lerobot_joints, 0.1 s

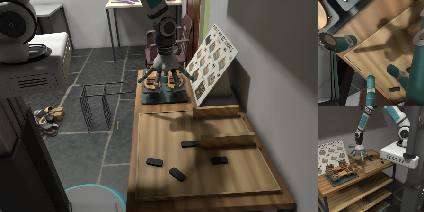R joints -10 37 117 1 27 111, 514 79 946, 0 1 -100, -21 -98 -1, 73, tips 0 -52 147, 111 -36 130, 23 32 142, -24 33 143, -112 -36 130. Torso joints 815. Base. Camera 297 -762 1442, 17 81 -56, 97 -24 -4
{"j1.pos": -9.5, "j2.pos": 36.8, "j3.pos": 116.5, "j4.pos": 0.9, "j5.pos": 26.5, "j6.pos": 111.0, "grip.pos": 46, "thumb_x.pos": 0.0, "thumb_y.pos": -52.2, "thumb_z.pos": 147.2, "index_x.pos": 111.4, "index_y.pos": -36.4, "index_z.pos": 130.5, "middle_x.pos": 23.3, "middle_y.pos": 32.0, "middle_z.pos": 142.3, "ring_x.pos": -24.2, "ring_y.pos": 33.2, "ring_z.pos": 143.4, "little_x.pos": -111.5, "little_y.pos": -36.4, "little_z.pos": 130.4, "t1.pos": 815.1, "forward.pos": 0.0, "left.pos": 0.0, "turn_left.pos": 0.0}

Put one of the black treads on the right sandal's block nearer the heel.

{"j1.pos": -6.2, "j2.pos": 37.4, "j3.pos": 116.4, "j4.pos": 0.5, "j5.pos": 26.1, "j6.pos": 108.0, "grip.pos": 34, "thumb_x.pos": 0.0, "thumb_y.pos": -42.2, "thumb_z.pos": 144.2, "index_x.pos": 113.3, "index_y.pos": -36.7, "index_z.pos": 128.4, "middle_x.pos": 17.3, "middle_y.pos": 24.0, "middle_z.pos": 132.3, "ring_x.pos": -18.2, "ring_y.pos": 24.2, "ring_z.pos": 132.4, "little_x.pos": -112.6, "little_y.pos": -36.6, "little_z.pos": 129.1, "t1.pos": 815.1, "forward.pos": 0.1, "left.pos": 0.0, "turn_left.pos": 0.0}
